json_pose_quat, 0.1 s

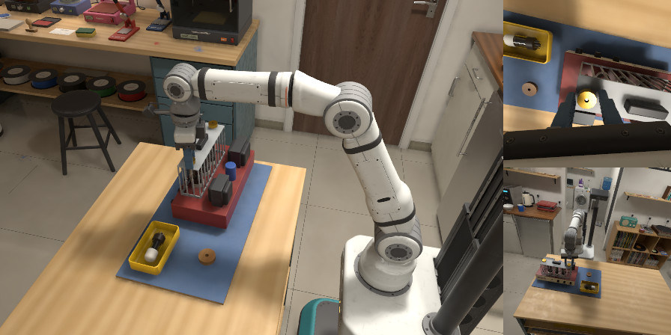R 623 -12 1051, 0 0 -100, 24 -97 0, 34. Base. Camera 315 731 1698, 14 -75 -65, -98 -21 2
{"arm": {"position": [0.623, -0.012, 1.051], "rotation": [0.001, 0.993, 0.120, -0.001], "gripper": 0.034}, "base": [0.000, 0.000, 0.000]}

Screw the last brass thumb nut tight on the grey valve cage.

{"arm": {"position": [0.624, -0.012, 1.051], "rotation": [0.001, 0.934, 0.356, -0.001]}}
